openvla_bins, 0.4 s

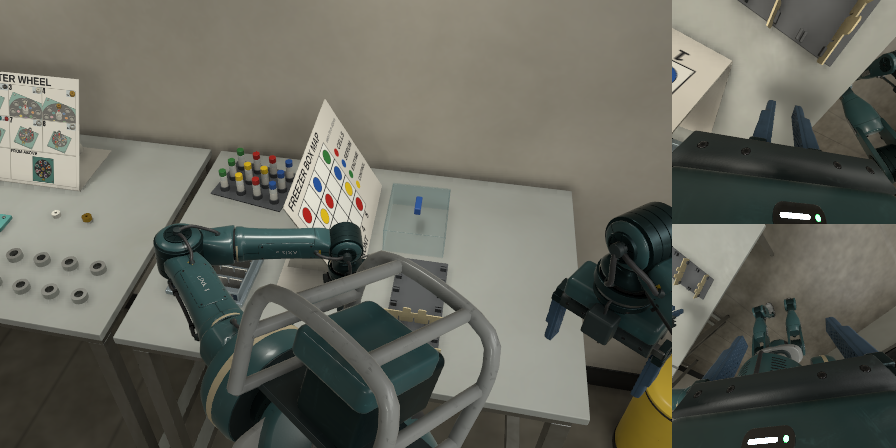R 325 166 806, 2 73 68, 69 48 -54, 110. L 21 187 1333, 1 73 68, 10 68 -73, 24. Base. Camera 1122, -2 -73 -68

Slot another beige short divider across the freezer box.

128 128 128 128 128 128 255 198 113 144 128 158 157 56 128 128 128
